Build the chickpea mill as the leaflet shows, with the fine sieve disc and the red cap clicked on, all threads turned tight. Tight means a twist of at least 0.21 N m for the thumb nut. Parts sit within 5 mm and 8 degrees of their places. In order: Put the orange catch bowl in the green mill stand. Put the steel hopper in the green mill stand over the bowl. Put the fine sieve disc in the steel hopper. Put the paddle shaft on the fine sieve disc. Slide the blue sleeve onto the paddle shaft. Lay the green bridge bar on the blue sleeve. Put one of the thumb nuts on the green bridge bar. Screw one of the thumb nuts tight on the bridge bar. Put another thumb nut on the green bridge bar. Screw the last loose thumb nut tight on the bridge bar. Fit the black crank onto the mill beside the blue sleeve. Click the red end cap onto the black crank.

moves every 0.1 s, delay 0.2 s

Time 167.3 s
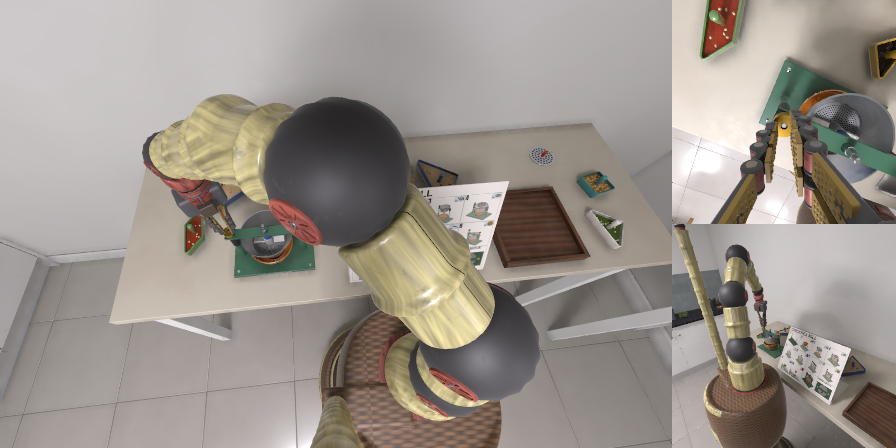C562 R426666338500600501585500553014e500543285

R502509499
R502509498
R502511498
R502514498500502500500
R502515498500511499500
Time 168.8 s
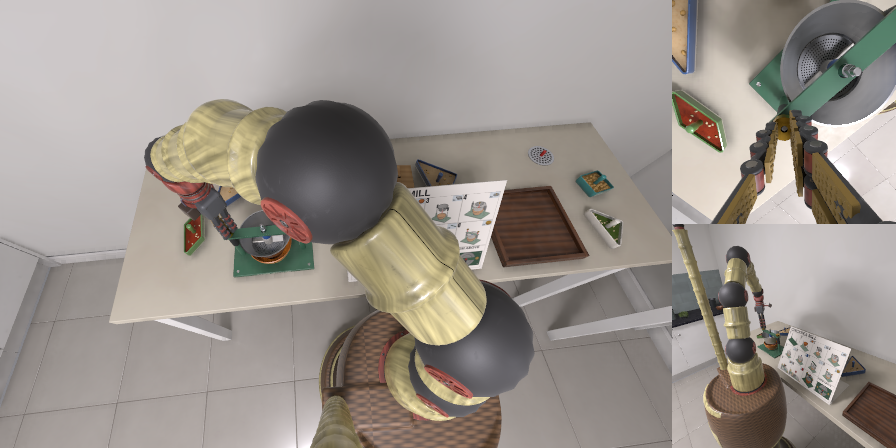C562 R424669339500600501582500443014e496545288

R501515498500556500500
R501515498500556500500
R501515498500555501500
R501515498501555500500
R501515498500556500500
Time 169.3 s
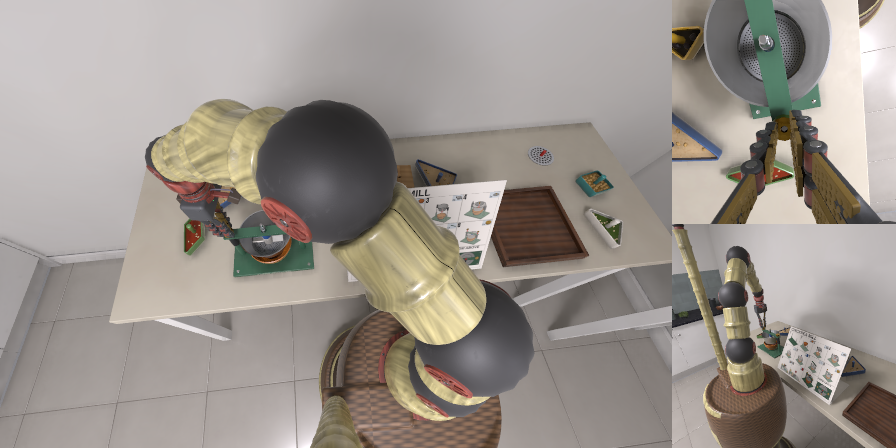C562 R424669339500600500486500401014e496545288

R501515499500556500500
R502515499500555500500
R503515498500545500500
R503515497500533500500
R504515497500519500500
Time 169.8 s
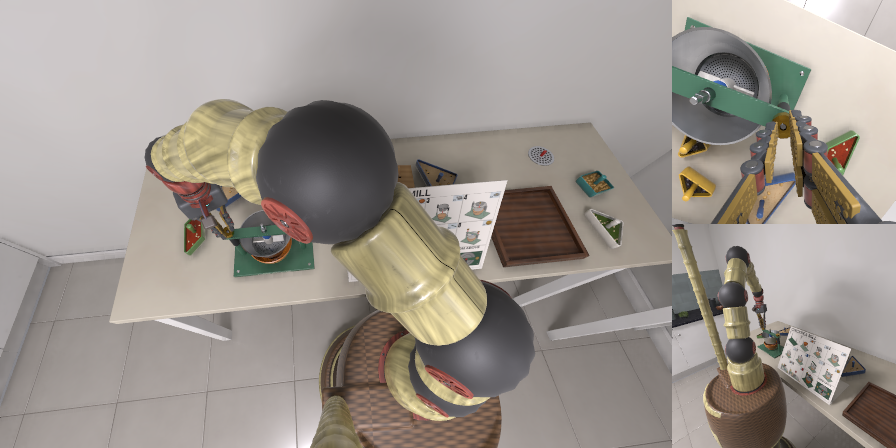C562 R424668339500600501410500457014e496545288

hold
R504515496
hold
R504513496500502500528
R504506496
R504495496
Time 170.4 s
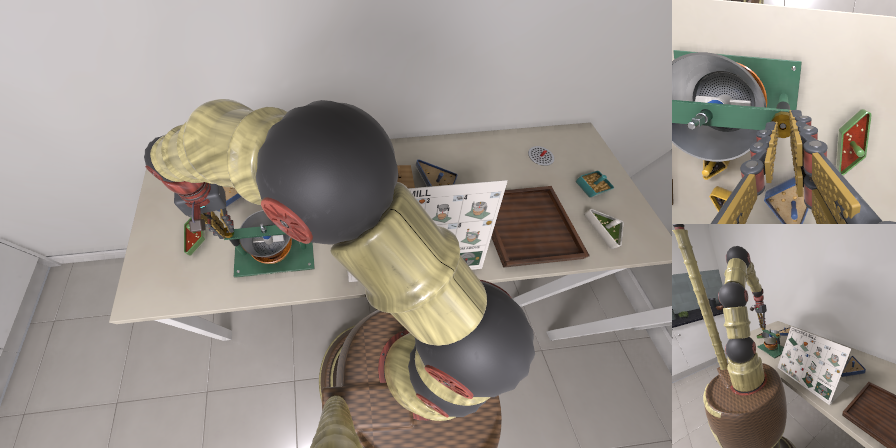C562 R424669339500600501403500477014e496545287

R505477498500500500500
R509461502500497501500
R524468514500490501500
R538487526500483500500
R544502533499479499500
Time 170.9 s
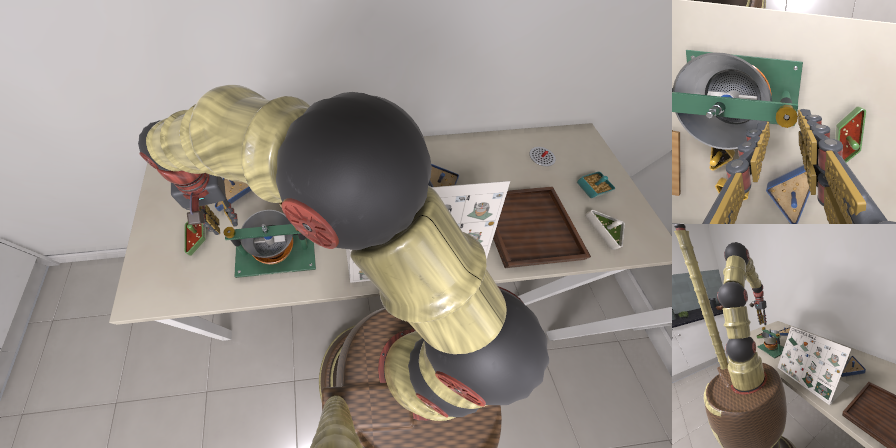C562 R428658339499600501404500474038e503541284

R543507534500479500500
R543509532500479500500
R543509531501478500500
R544509530501478499500
R544510530501479499500
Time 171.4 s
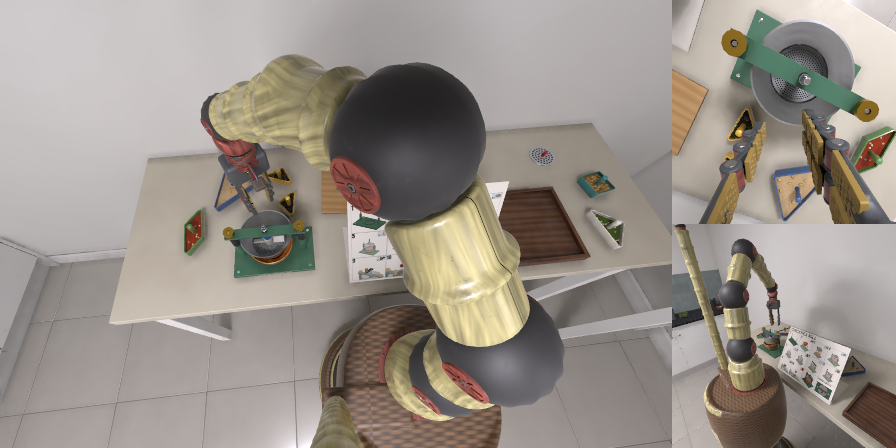C562 R450661357499600500421499439042e512539288

R545511529501479499500
R546512528501478499500
R547511525501478500500
R548510524501478500500
R549511521501478499500
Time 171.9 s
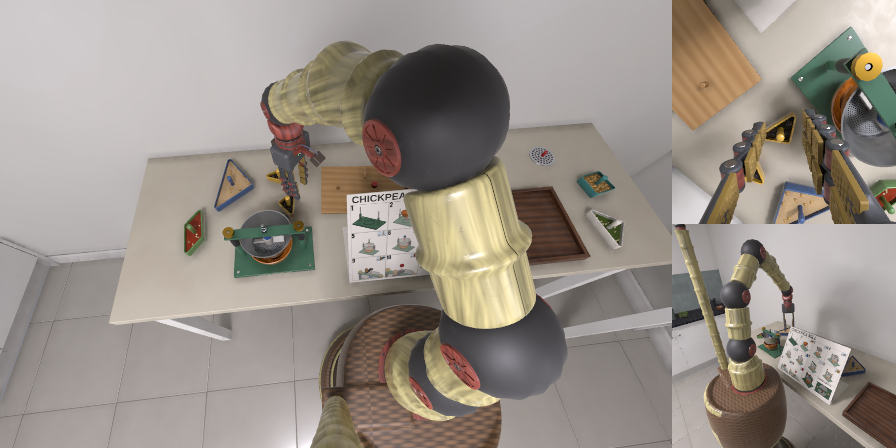C562 R474667373499600500451500413042e518541296

R550511519501478499500
R550511517500478499500
R551511516500478499500
R552512514501478500500
R553511511501478500500
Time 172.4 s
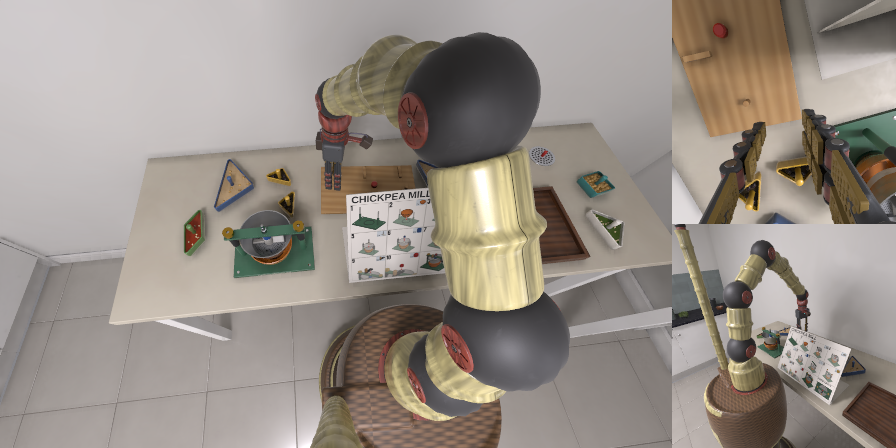C562 R497673383499600500486499401042e527543303

R553510508501478499500
R553510507501479499500
R552511506501479499500
R552512506501479499500
R551512506500479499500
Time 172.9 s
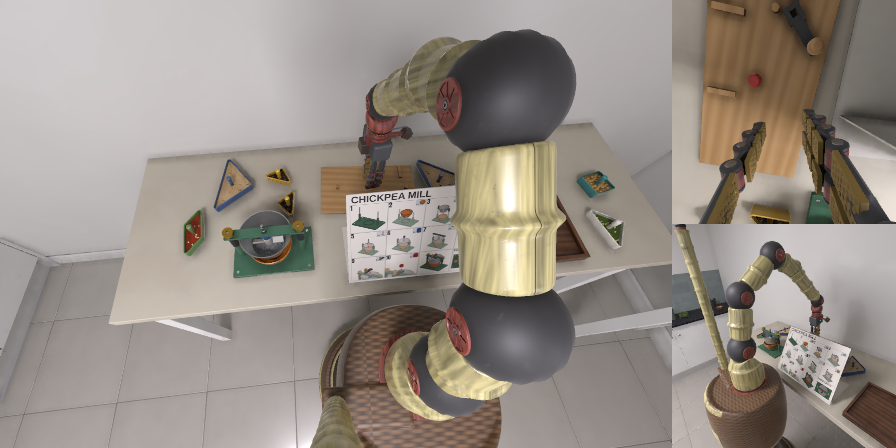C562 R528681389499600500530500405042e537545308

R550512506500480499500
R547512505501481499500
R543512504501483499500
R532511503500488499500
R519509502500493499500
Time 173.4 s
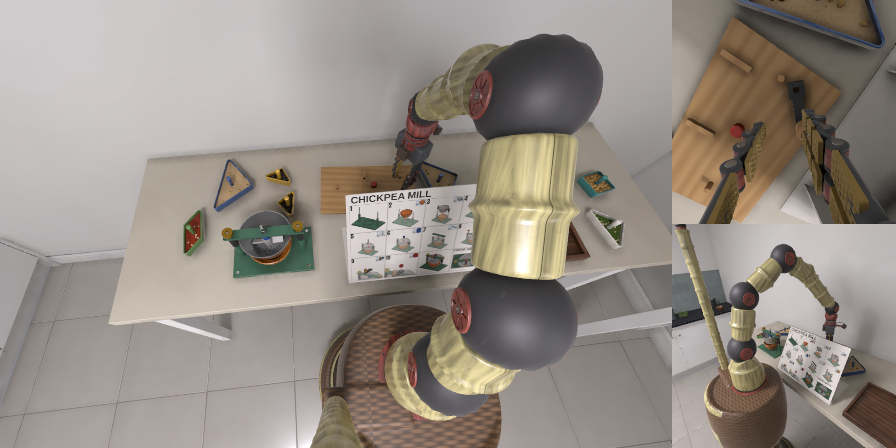C562 R553688392499600500563500422042e548549313

R508505500501496499500
Re502500508
R499498499500500500500
hold
R500499499
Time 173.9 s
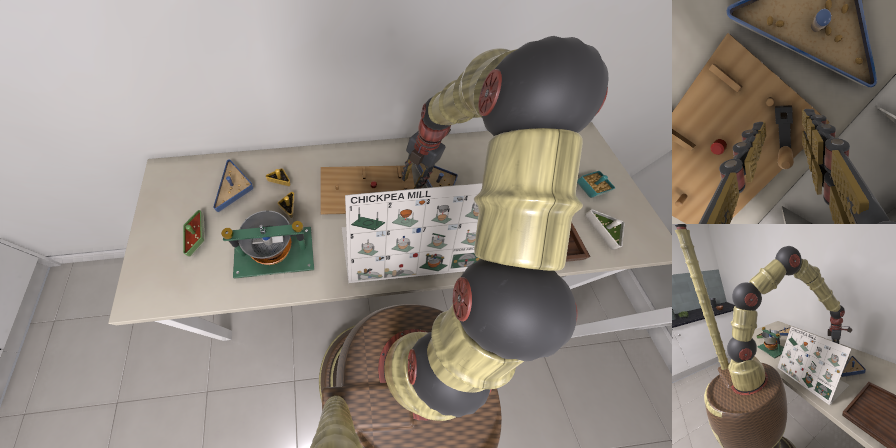C562 R561692393500600500570500429042e552551317

hold
hold
hold
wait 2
R499505498
R498512498
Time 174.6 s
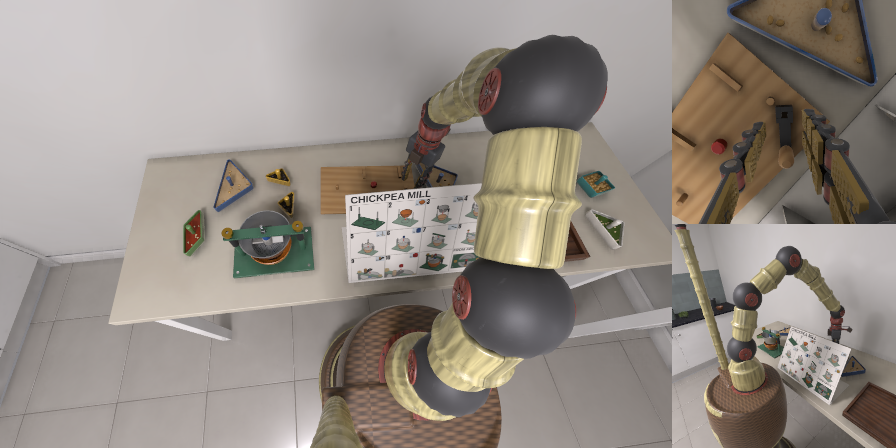C562 R561692393500600500570500429042e552551317

R498520498
R500524499501499500500
R500525498
R500522499
R500515499
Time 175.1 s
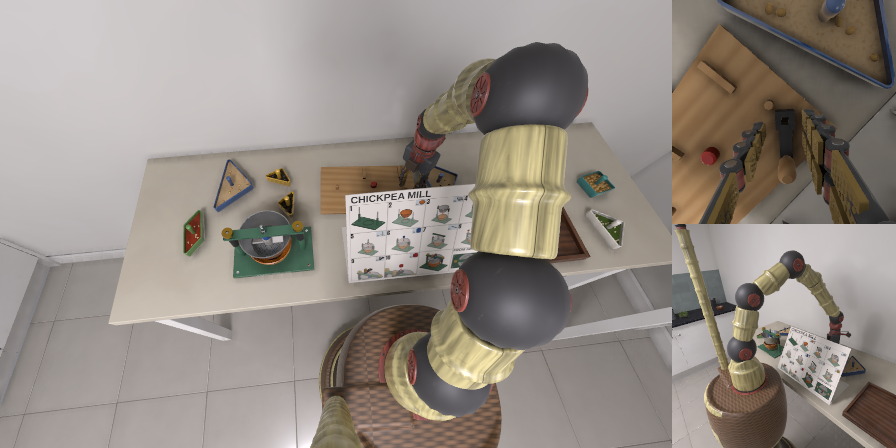C562 R560700393500600500571500429042e552555321

R500509499
R501503500
hold
hold
hold
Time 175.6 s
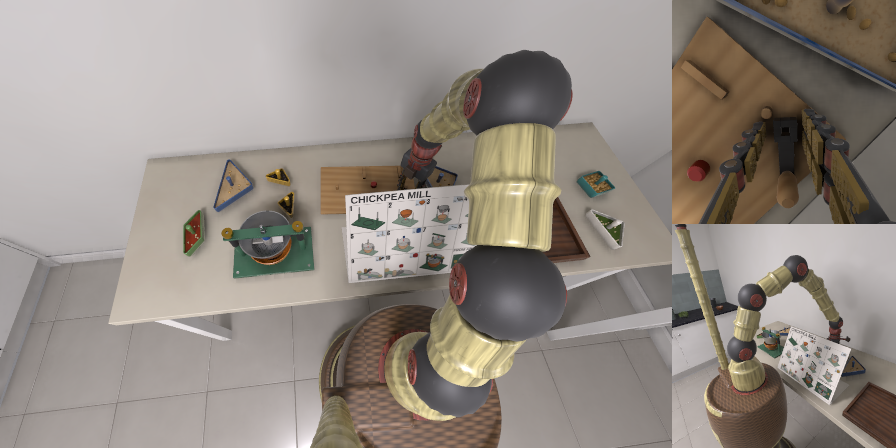C562 R560708393500600500571500429042e553560325

R500498498500500500460
R500498498500500500460
R500499499500500500460
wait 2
R500498499500500500460
hold
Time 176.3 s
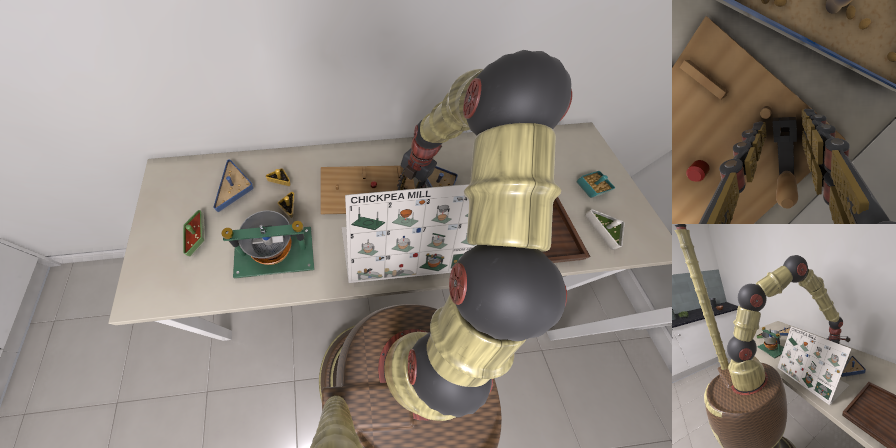C562 R560708393500600500571500429040e553560325

hold
hold
hold
hold
hold
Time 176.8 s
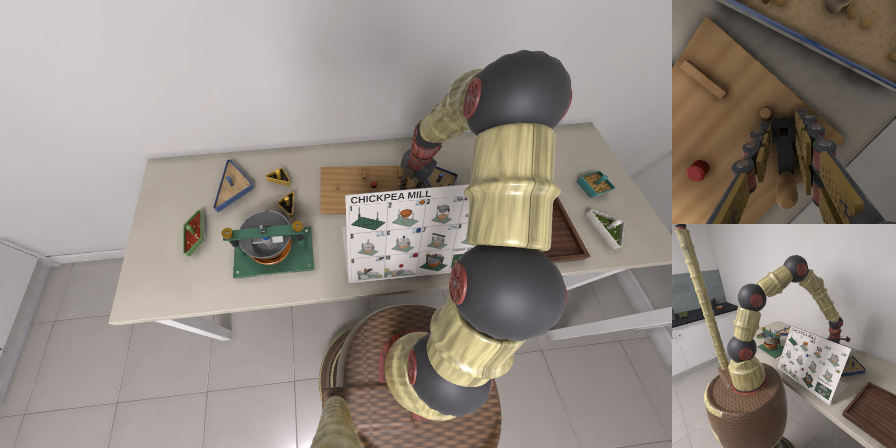C562 R560708393500600500571500429025e552560325

R500494499
R500486499
R499474499
R496463499
R485460497500497500500
